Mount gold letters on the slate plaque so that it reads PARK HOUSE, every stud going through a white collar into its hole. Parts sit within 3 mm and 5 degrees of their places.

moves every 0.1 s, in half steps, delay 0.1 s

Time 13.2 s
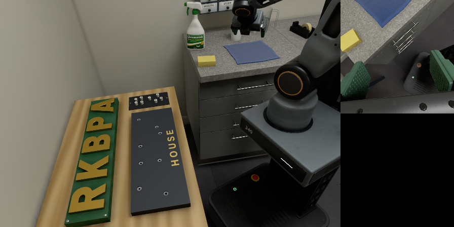C541 R571599478532575558589498454094e603527387

R500552500e497540503
R500546500e499542501
R500540500e500542500
R500540500e500542500
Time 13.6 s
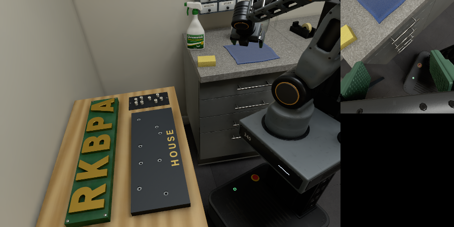C541 R571609478532575558589498454094e602536387

R500540500e500542500
R500542500e500542500
R500540500e500542500
R500542500e500542500
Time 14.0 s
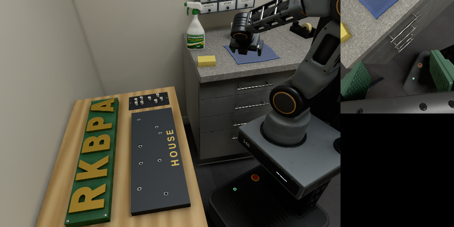C541 R571618478532575558589498454094e602545387

R500540500e500542500
R500540500e500542500
R499538499e501542499
R499534499e503542497
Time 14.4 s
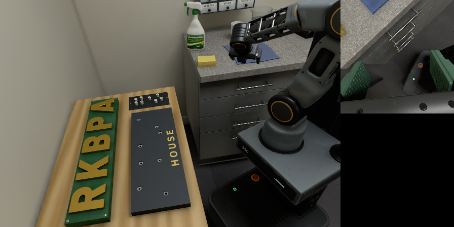C541 R571627478532575558589498454094e602554387

R500524500e503538495
hold
hold
hold
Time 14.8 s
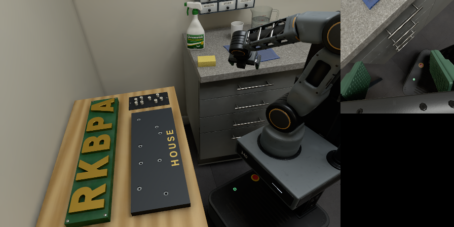C541 R571632478532575558589498454094e603562387

hold
hold
R491498508503496500460
R478496517504490502460
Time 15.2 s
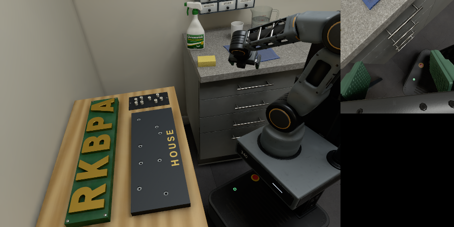C541 R571632478532575558589498454094e603561387

R464494526506484500460
R456492531508478501460
R442490537510472502460
R434488540511468504460
